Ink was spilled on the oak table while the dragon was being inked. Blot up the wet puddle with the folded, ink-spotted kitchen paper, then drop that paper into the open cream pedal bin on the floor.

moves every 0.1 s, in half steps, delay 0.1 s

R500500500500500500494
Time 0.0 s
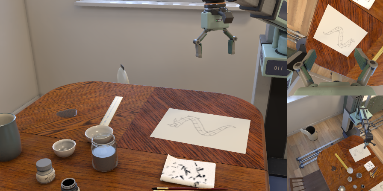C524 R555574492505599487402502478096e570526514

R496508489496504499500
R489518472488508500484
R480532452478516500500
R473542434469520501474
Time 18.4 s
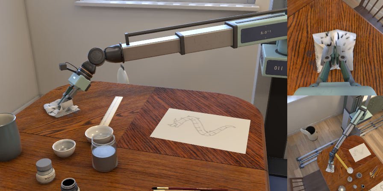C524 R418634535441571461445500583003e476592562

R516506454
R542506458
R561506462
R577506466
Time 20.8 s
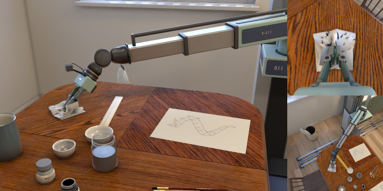C524 R424634533441570460445501583003e483592559

R455506513
R448506493
R447506477
R456506462
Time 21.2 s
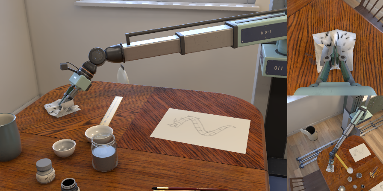C524 R418634536441571461445500583003e477592563

R471506454
R494506452
R516506454
R542506458
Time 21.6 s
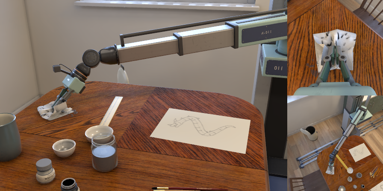C524 R414634530441571461445500583003e472592557

R561506464
R577506466
R581506467
R575506466
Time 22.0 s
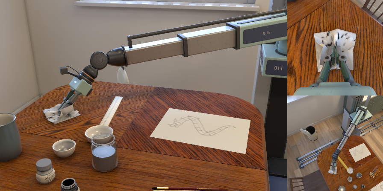C524 R423634524440570461445500584003e479592552

R563506464
R542506458
R520506455
R496506453
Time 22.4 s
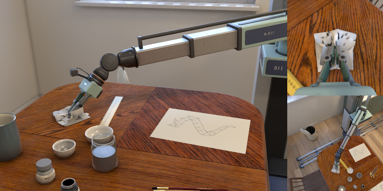C524 R432634518440570461445500584003e490592547

R481506456
R481506466
R487506482
R493506491
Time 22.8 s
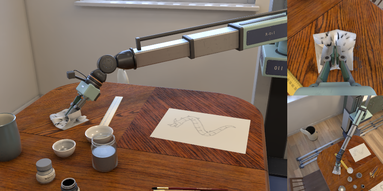C524 R430634512441571461445500583003e488591542

hold
hold
hold
R489506496
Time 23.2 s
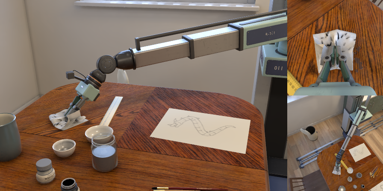C524 R430634512441571461445500583003e487592541

R474506498498502500500
R464506506
R460506520
R467506541
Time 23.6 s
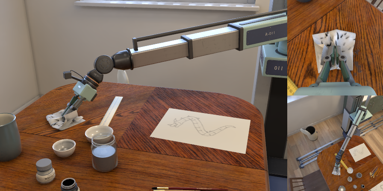C524 R427634512441570461445501584003e485592541

R473508560
R485508579
R492508592
R499508599
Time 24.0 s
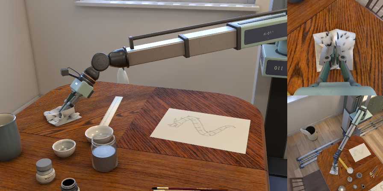C524 R423634522440570460445501584003e481592549

R499508599
R493508588
R486508573
R475508551
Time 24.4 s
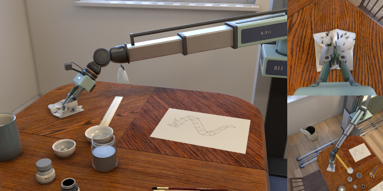C524 R423634537440570460445501584003e481592562

R464508532
R458508511
R455506492
R461506477
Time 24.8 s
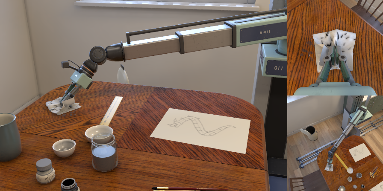C524 R418634542441570460445501584003e477592568

R472506465
R491506458
R512506453
R534506453
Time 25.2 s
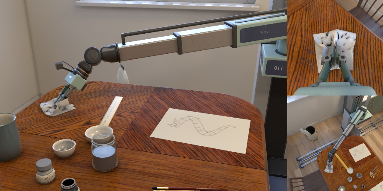C524 R414634537440570461446500584003e472592564

R554506457
R570506459
R580506461
R580506461
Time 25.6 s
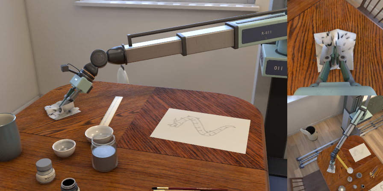C524 R422634531440570461446500584003e479592558

R572506462
R556506459
R536506455
R514506456
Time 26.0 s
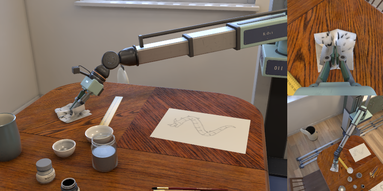C524 R433634525440570461446500584003e490592553

R496506455
R478506462
R464506472
R459506489
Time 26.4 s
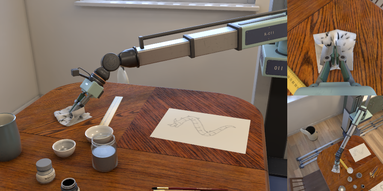C524 R432634518440570461446500584003e491592547

R459506505
R463506526
R470506546
R481506566
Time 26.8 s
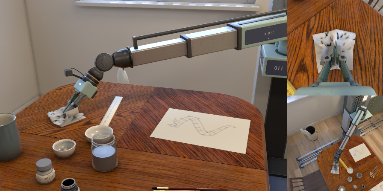C524 R426634519441570460445501584003e485592547

R490508580
R496508584
R495506586
R491508578
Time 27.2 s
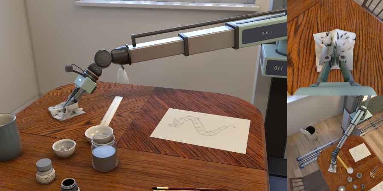C524 R425634532440570460445501584003e483592558

R485508566
R473508548
R464506530
R458506511
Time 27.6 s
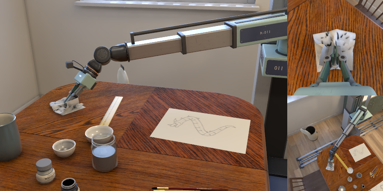C524 R423634542441570460445501584003e481592567

R457506493
R461506477
R472506465
R491506458
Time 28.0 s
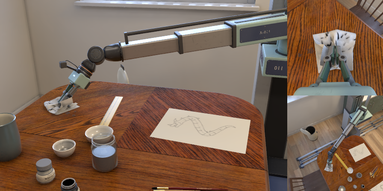C524 R416634541441570461446501584003e475592568

R512506453
R534506453
R554506457
R570506459
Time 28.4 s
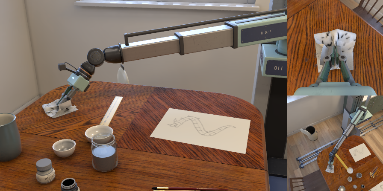C524 R418634535440570461446500584003e476592562

R580506461
R580506457
R577506454
R564506444
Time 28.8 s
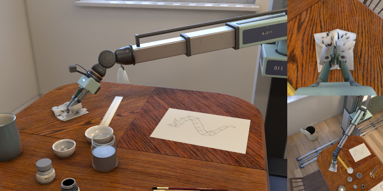C524 R430634528440570461446500584003e487592556

R552506436
R530506432
R512506431
R501506445
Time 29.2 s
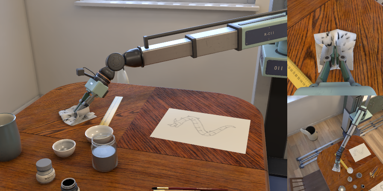C524 R437634519440570461446500584003e495592548

hold
hold
hold
R499506494
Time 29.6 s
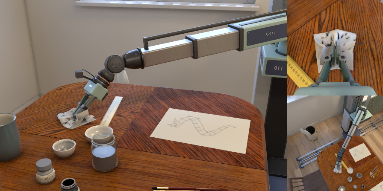C524 R437634514440570461446500584003e495592543

hold
R493506495
R473506491500498498500
R452506494
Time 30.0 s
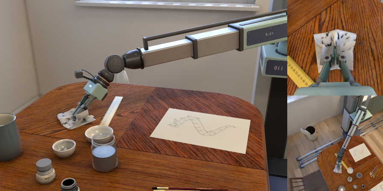C524 R437634513440570461446500584003e495592543

R438508504
R437508522
R444506543
R451506561
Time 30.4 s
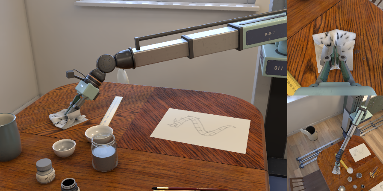C524 R428634515441570460445501583003e487592543

R461506576
R467506586
R471506588
R471506586
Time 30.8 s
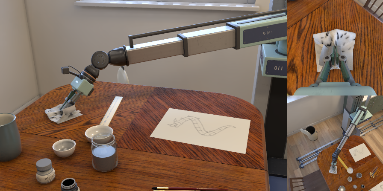C524 R422634527441570460445501583003e480592553

R471506574
R469506560
R463506538
R458506519
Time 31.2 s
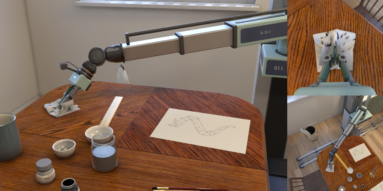C524 R418634538441570460445501583003e477592564

R456506498
R459506481
R467506468
R479506458
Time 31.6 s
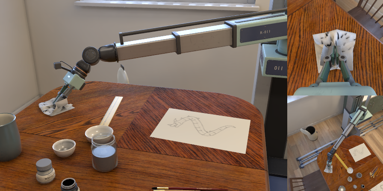C524 R412634539441571461445501583003e470592565

R500506453
R520506453
R544506455
R562506458
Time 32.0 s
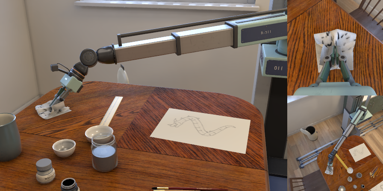C524 R412634532441570461445500584003e469592560

R574506460
R578506461
R577506454
R570506447
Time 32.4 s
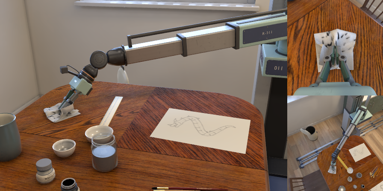C524 R423634526440570461445500584003e479592554

R557506439
R540506432
R520506428
R505506436
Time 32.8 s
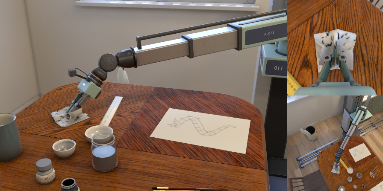C524 R431634516441570461445500584003e488592546

R498506455
hold
R498506487
hold
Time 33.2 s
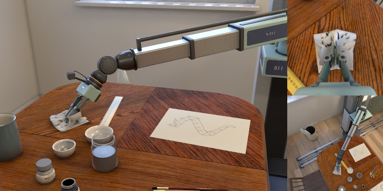C524 R431634510441570461445500584003e488592540

hold
R500476500
R504450503
R515418519
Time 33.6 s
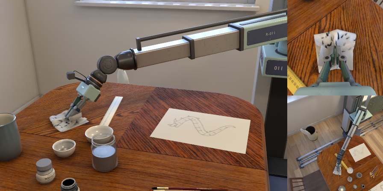C524 R431633510441571461445501583003e488591539

R528402539
R542404562
R552412578
R560424589
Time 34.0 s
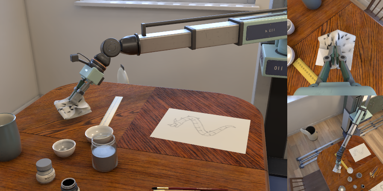C524 R436618517441571461445501583003e492578544

R563434592
R558444589
R552454576
R534470550
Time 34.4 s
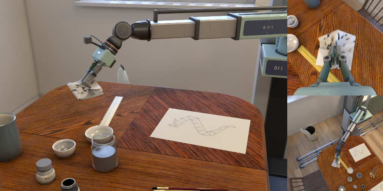C524 R446607531441571461445501583003e503568558

hold
hold
hold
hold
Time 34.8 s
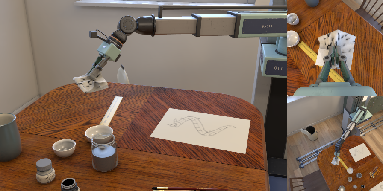C524 R449604536441571461445501583003e507565563

B500500495
B500500487
B500500478
B500500469
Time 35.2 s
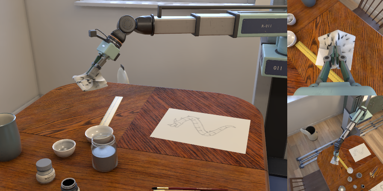C524 R448604541440571462447501585003e507565566

B500500460
B500500451
B500500444
B500500437
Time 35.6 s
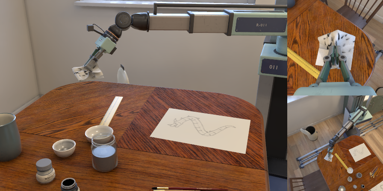C524 R441604569436571470458501591003e503565584

B500500431
B500500426
B500500422
B500500419
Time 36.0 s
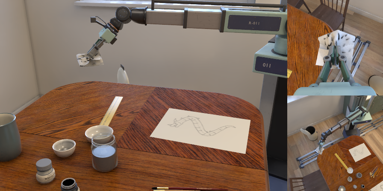C524 R438604617431571483477501597003e502565618

B500500417
B500500416
B500500415
B500500416
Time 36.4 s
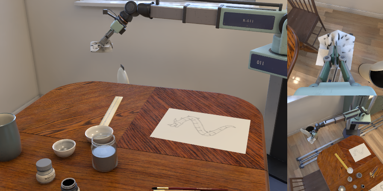C524 R448604673429571500501501600003e509565658

B500500419
B500500422
B500500426
B500500431
